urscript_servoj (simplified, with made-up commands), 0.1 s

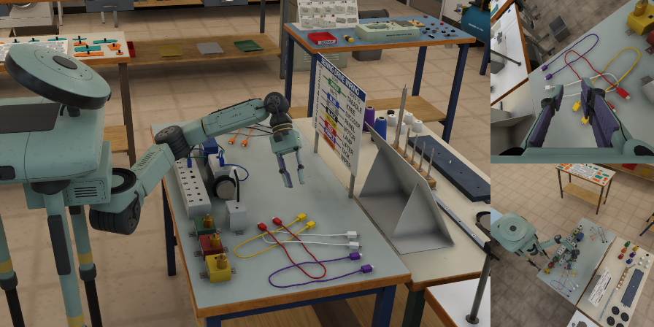R joints -66 95 68 80 -129 -91 -86, 758 96 183, 11 -67 -74, -86 30 -40, 31. Torso joints 581. Base. Camera 353 -1337 1060, 15 86 -49, 99 -17 1
servoj([-1.1490, 1.6537, 1.1782, 1.3978, -2.2468, -1.5966, -1.5092])
rq_move(189)
set_torso([0.581])
set_base([0.000, 0.000, 0.0000])

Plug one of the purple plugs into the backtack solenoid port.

servoj([-1.0725, 1.6773, 1.2014, 1.4240, -2.1466, -1.5627, -1.4516])
